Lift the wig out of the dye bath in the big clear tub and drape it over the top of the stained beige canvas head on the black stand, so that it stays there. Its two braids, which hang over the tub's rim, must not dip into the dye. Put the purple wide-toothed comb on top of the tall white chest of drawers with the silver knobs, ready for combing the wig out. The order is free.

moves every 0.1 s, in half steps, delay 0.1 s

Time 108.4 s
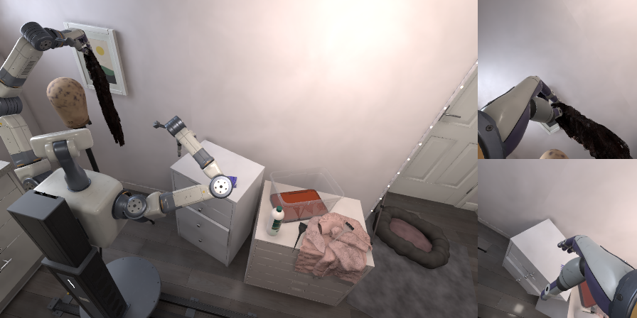C541 R445701498500600500524500597096t515488623i521606624m504606625r487607622l472604602e494692426 L340603533514582556481557420000t511463625i517448626m507455563r490457556l478458551e276640469

L411494534
L411496529
L409498525
L407504525
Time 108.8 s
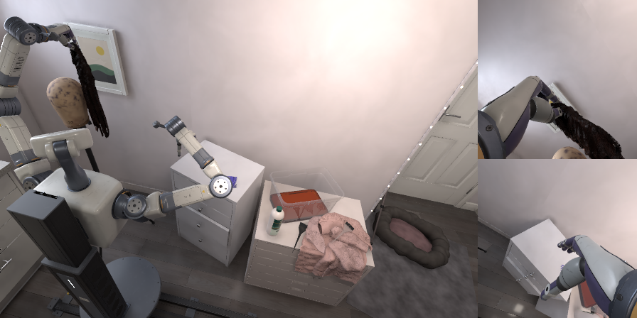C541 R444701498500600500524500597096t515488623i521606624m504606625r487607622l472604602e494692426 L324602540514582555481557420000t511463625i517448626m507455563r490457556l478458551e269645473

L408508523e459524497
L409514521e457526496
L410518519e457530496
L411526520e455536500
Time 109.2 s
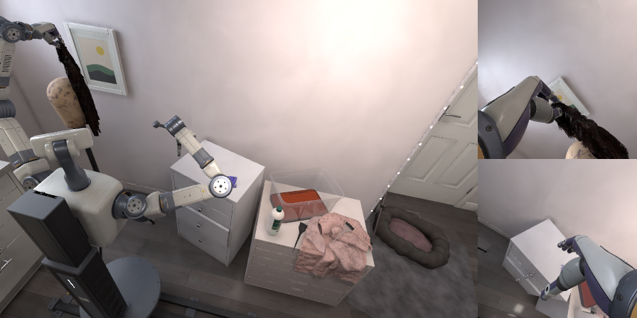C541 R444701498500600500524500597096t515488623i521606624m504606625r487607622l472604602e494692426 L304604545514582555481557420000t511463625i517448626m507455563r490457556l478458551e261650474

L413534521e453538499
L419542519
L422548517
L427556517
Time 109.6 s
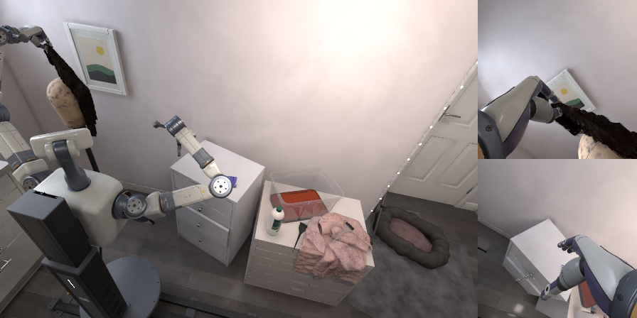C541 R444701498500600500524500597096t515488623i521606624m504606625r487607622l472604602e494692426 L287610549514582555481557420000t511463625i517448626m507455563r490457556l478458551e252657474

L429564516
L439570514
L447576511
L460578509e453564483
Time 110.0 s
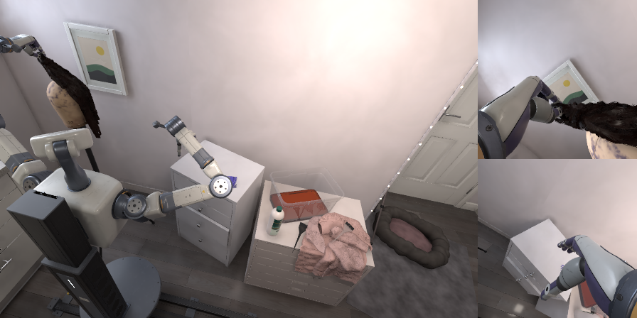C541 R444701498500600500524500597096t515488623i521606624m504606625r487607622l472604602e494692426 L273622552514582556481557420000t511463625i517448626m507455563r490457556l478458551e242669473

L470576507e458560481
L480570503e464556482
L487564503e471550486
L496558500
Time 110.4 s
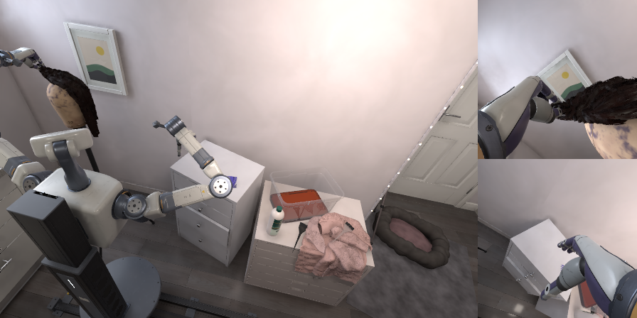C541 R444701498500600500524500597096t515488623i521606624m504606625r487607622l472604602e494692426 L267637554514582556481557420000t511463625i517448626m507455563r490457556l478458551e234681470

L500552500
L502532501
L500514500
hold
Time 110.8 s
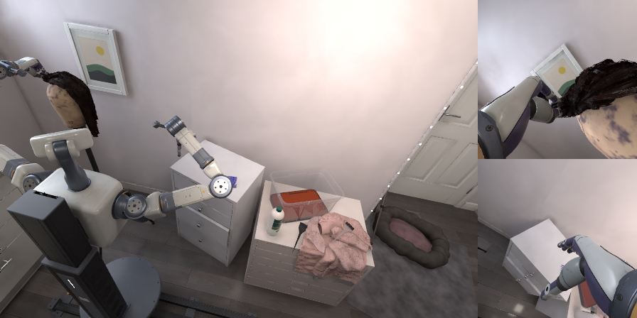C541 R444701498500600500524500597096t515488623i521606624m504606625r487607622l472604602e494692426 L267647554514582556481557420000t511463625i517449626m507455563r490457556l478458551e230689468

hold
hold
Lt506474489i504525488m500500501r500500501
Lt505493496i501504497m500501505r500501504l500501501
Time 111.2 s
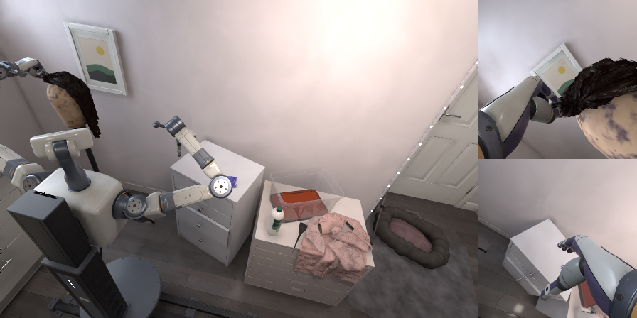C541 R445701498500600500524500597096t515488623i521606624m504606625r487607622l472604602e494692426 L267647554514582555481557420000t511463625i517449626m507455563r490457556l478458551e230689468

Lt503516500i498479501m500501509r500502508l501501505
Lt503524500i498472500m500499508r500502505l501502505
Lt503526500i498470499m500500506
Lt501514500i499484499m500501503r500500502
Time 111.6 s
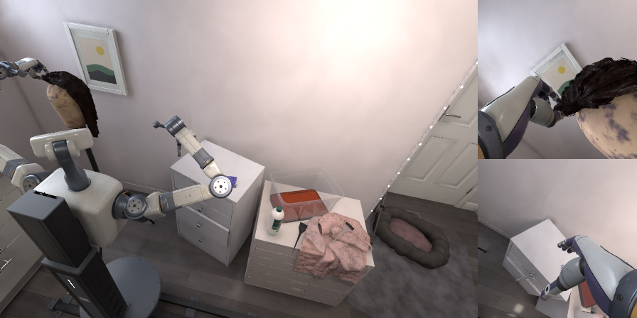C541 R444701498500600500524500597096t515488623i521606624m504606625r487607622l472604602e494692426 L267647554514582555481557420014t514474625i516433626m507456571r490459562l479460555e230689468

Li499496499m500501502r500500502l500500502
Lt500499500
Li500502500r500500502l500500502
Lr500500502l500500502
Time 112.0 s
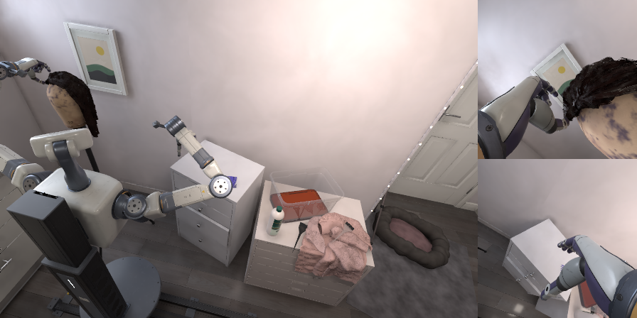C541 R444701498500600500524500597096t515488623i521606624m504606625r487607622l472604602e494692426 L267647554514582555481557420035t515488624i515419625m507456574r490460564l478460557e230689468

hold
hold
Ll501501501
hold
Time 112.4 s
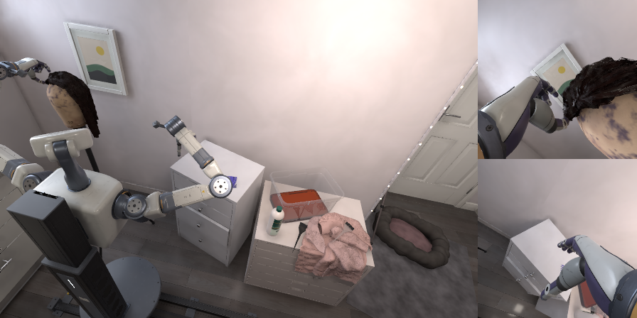C541 R444701498500600500524500597096t515488623i521606624m504606625r487607622l472604602e494692426 L267647554514582555481557420034t515487624i515420625m507456574r490460566l478460559e230689468

hold
hold
L494494495
L485484486
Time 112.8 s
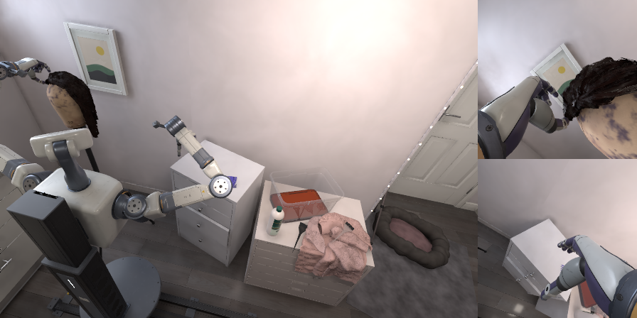C541 R444701498500600500524500597096t515488623i521606624m504606625r487607622l472604602e494692426 L267647554514582555481557420034t515487624i515420625m507456574r490460566l479461560e230689468

L478476473
L476472468
L476462454
L474450440
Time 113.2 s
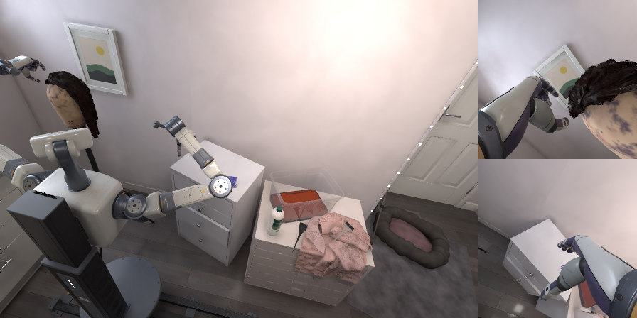C541 R444701498500600500524500597096t515488623i521606624m504606625r487607622l472604602e494692426 L263643550514582555481557420034t515487624i515420625m507456574r490460566l479461560e230688467

L472440423
L472434414e513468502
L475438416
L482448433
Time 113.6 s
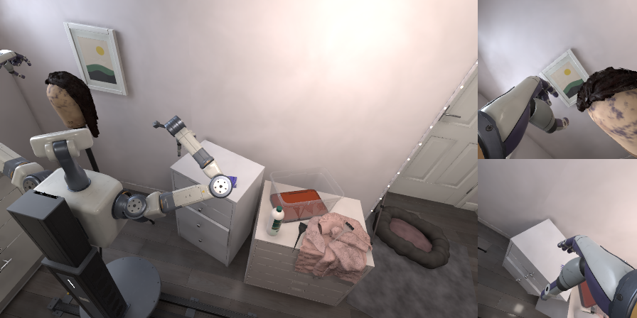C541 R444701498500600500524500597096t515488623i521606624m504606625r487607622l472604602e494692426 L258634538514582555481557420034t515487624i515420625m507456574r490460566l479461560e231683466

L489466456
L495484479
hold
L499500502
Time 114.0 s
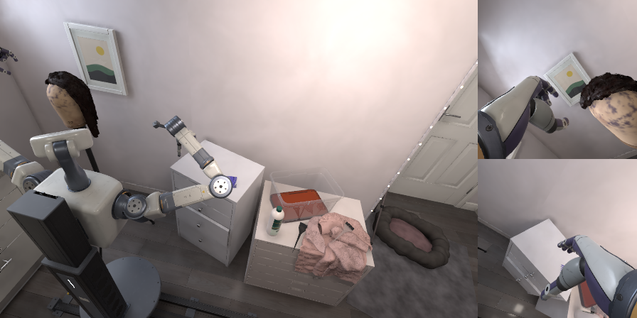C541 R444701498500600500524500597096t515488623i521606624m504606625r487607622l472604602e494692426 L255625526514582555481557420034t515487624i515420625m507456574r490460566l479461560e233679466

hold
hold
hold
hold
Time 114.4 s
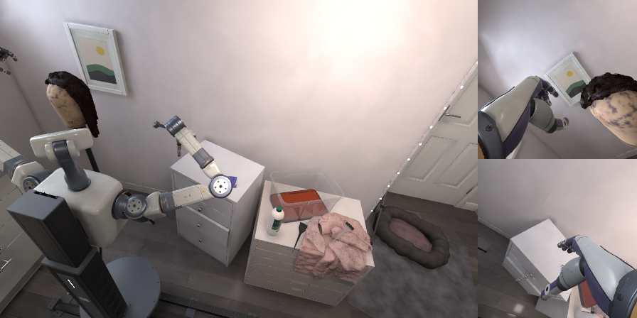C541 R444701498500600500524500597096t515488623i521606624m504606625r487607622l472604602e494692426 L255625526514582555481557420034t515487624i515420625m507456574r490460566l479461560e233678466

hold
hold
hold
hold
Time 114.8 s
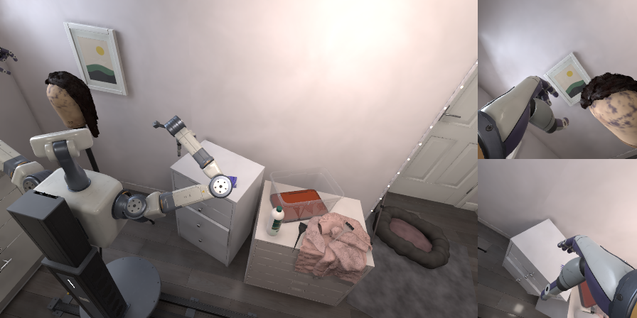C541 R444701498500600500524500597096t515488623i521606624m504606625r487607622l472604602e494692426 L255625526514582555481557420034t515487624i515420625m507456574r490460566l479461560e233678466

hold
hold
hold
hold
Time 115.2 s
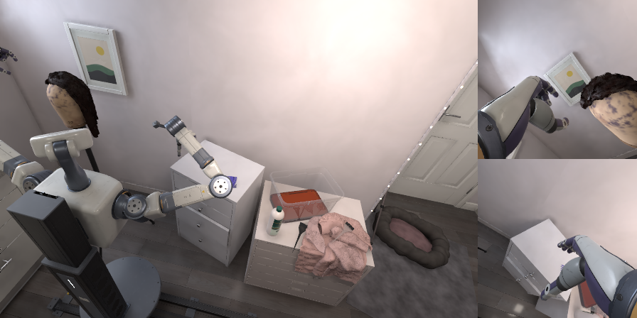C541 R444701498500600500524500597096t515488623i521606624m504606625r487607622l472604602e494692426 L255625526514582555481557420034t515487624i515420625m507456574r490460566l479461560e233678466

hold
hold
hold
hold
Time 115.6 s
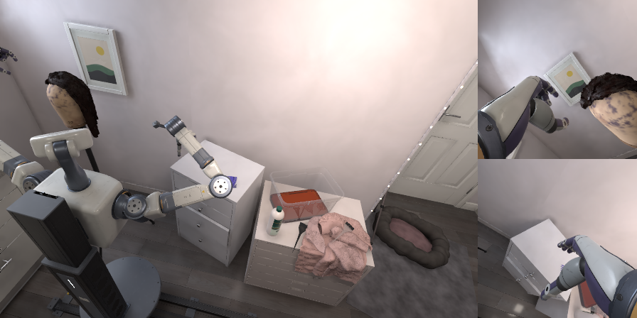C541 R444701498500600500524500597096t515488623i521606624m504606625r487607622l472604602e494692426 L255625526514582555481557420034t515487624i515420625m507456574r490460566l479461560e233678466

done
